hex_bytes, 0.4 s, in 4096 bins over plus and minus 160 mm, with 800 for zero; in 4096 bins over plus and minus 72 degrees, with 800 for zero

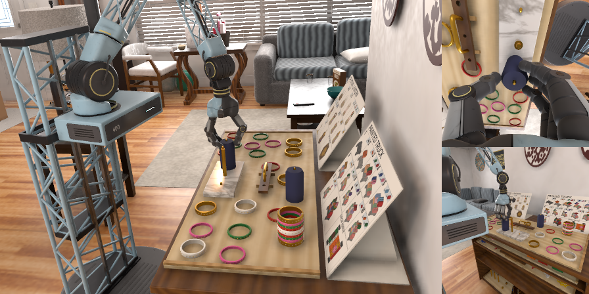R -24 581 1392, 1 100 0, -99 1 15, 56, tips 0 -42 176, 30 15 177, 0 38 178, -30 27 179. Base. Camera 723, -3 40 92, 100 7 0

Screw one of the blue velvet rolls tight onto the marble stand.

88D7455F18057FD70088A8007928098008EE81180086B7FF8008AF7F4800800800
